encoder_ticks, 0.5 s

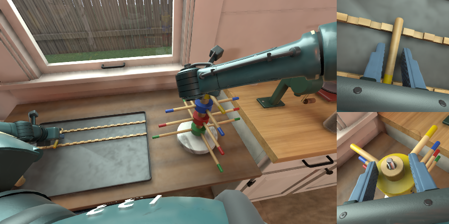R joints 112 -7 -122 89 53 -75 -62, 569 60 317, 86 -11 -50, -13 -99 0, 46. L joints 66 89 -122 80 -141 9 77, 324 664 24, 45 27 -85, 51 -86 -1, 25. Torso joints 488. Base. Head 21 45. Camera 105 29 619, 66 25 -71, 36 -93 0
3324,1964,662,3058,2646,1197,1342,46,2798,3058,656,2955,442,2145,2924,25,488,0,0,2048,2285,2560

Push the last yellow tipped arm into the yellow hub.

3324,1964,662,3058,2646,1197,1342,46,2797,3058,658,2957,435,2148,2931,0,488,0,0,2048,2284,2560
